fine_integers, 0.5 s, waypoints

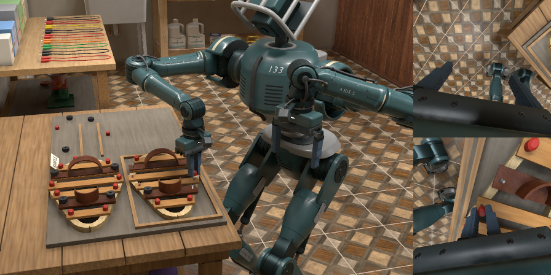R 361 -51 72, 0 1 -100, 100 0 0, 15. L 380 342 274, 0 0 -100, 0 -100 0, 110. Base. Camera 1371 1055 855, -63 -66 -41, -72 69 0
36089,-5127,7163,-22127,-22121,-109,1465,38019,34237,27413,31388,-3,51,11000,0,0,0

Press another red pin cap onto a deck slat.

36166,-5108,6099,-22124,-22120,-103,0,38005,34234,27408,31388,0,48,11000,-4,-13,-1
